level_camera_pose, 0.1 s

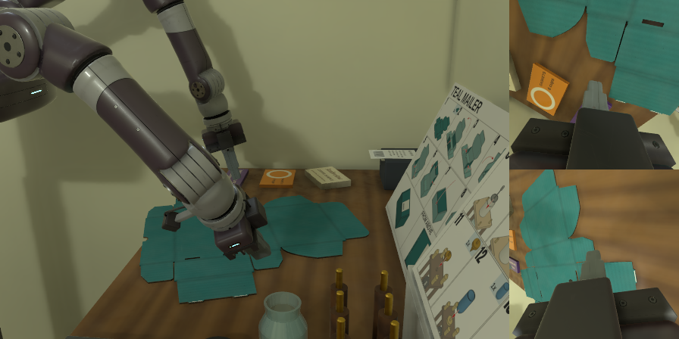R -5 366 689, 38 78 50, 13 50 -86, 0. L -60 368 1090, 24 97 4, -96 24 -16, 0. Base. Camera 1225, -1 31 95, 100 4 0
R499592422538578550513550414000 L485592522524597504404524484000 B500500500

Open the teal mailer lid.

R502592421539576552515550415000 L485593522524597504404525484000
